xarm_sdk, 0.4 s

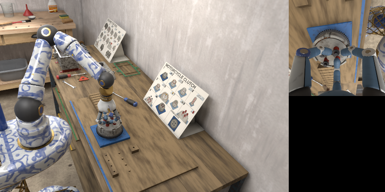R 391 -75 115, 0 0 -100, -71 70 0, 24, tips 0 -22 133, 17 10 133, -16 10 132. Base. Camera -36 -923 919, 51 66 -56, 82 -57 7
arm.set_servo_cartesian([391.3, -74.6, 115.3, 180.0, -0.2, -134.6])
arm.set_gripper_position(145)
arm.move_thumb(0.0, -22.2, 132.9)
arm.move_index(16.7, 9.7, 132.6)
arm.move_middle(-16.2, 9.5, 132.4)
base.move(0.0, 0.0, 0.0)

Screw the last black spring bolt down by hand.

arm.set_servo_cartesian([391.4, -74.6, 125.4, 180.0, -0.2, -134.6])
arm.set_gripper_position(158)
arm.move_thumb(0.0, -21.3, 132.8)
arm.move_index(18.0, 10.3, 132.6)
arm.move_middle(-19.1, 11.0, 132.5)
base.move(-0.1, -0.1, 0.0)
